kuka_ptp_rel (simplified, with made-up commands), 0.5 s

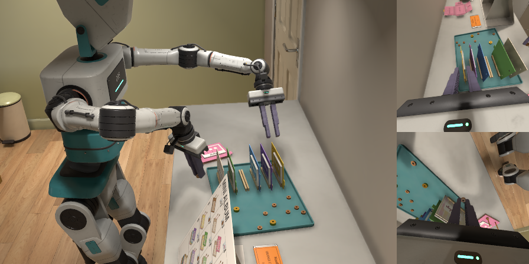R joints 111 43 -123 121 -93 51 23, 421 -124 916, 18 23 -96, -80 59 0, 13. L joints 84 18 -86 41 -57 63 -65, 677 43 974, 17 -67 -72, -98 -22 -3, 22. Torso joints 381. Base. Camera 592 -1345 1761, -12 87 -49, 99 10 -6

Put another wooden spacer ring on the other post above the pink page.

R: PTP_REL {A1 -0.94, A2 -17.16, A3 6.50, A4 2.54, A5 -1.80, A6 0.65, A7 13.93}
R: GRIP(0.0)
L: PTP_REL {A1 -1.11, A2 -0.16, A3 0.07, A4 0.40, A5 -0.28, A6 -1.78, A7 -0.83}
